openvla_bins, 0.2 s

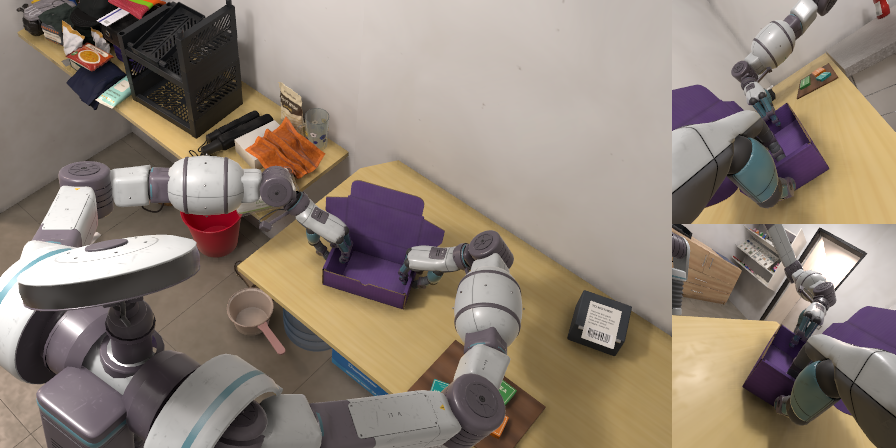R 191 145 1892, -26 50 83, -90 -43 -2, 0, tips 21 44 153, 25 70 154, 9 57 77. L -2 83 1922, 20 65 73, -92 -13 37, 10, tips 22 -36 152, 23 -78 154, 9 -54 88. Base. Camera 2486, 3 -63 -77

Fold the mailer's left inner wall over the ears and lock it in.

128 132 131 126 128 128 0 128 128 128 128 128 128 128 128 128 127 129 128 126 131 126 0 128 126 128 128 130 128 128 128 128 128 128 128
